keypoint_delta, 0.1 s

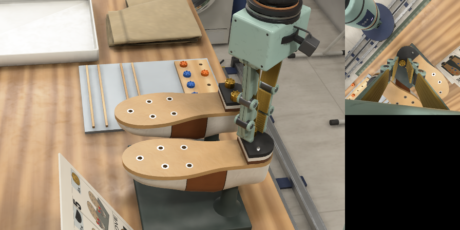R 185 664 826, 0 100 0, -67 0 -74, 29. Base. Camera 1737, 3 62 79, 100 -5 0

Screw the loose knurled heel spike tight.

R500500500485500509515500491 B500500500
